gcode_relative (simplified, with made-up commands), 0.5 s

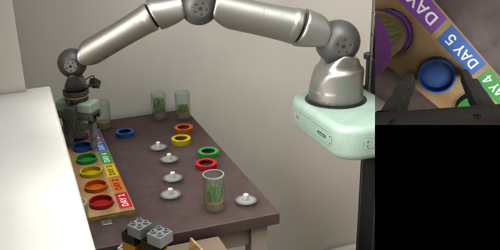R 725 -151 36, 0 1 -100, -78 63 0, 65. Camera 842 1422 659, -24 -90 -36, -96 28 -5

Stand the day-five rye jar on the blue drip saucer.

G91 G1 X-9.1 Y-1.3 Z73.1 A1.4 B-1.7 C-18.0 S61.2
